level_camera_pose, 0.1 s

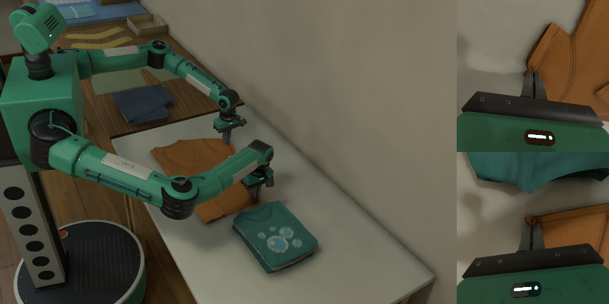R 142 1030 1062, 0 100 0, -85 -1 -53, 3. L 34 1030 1405, 0 100 0, -84 0 -55, 3. Base. Camera 1045, 3 61 79, 100 -4 0
R535758516500600500415499447003 L509758601500600500416500445003 B500500500

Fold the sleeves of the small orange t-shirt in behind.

R535759515499600499415499447000 L509758601500600501416500445005
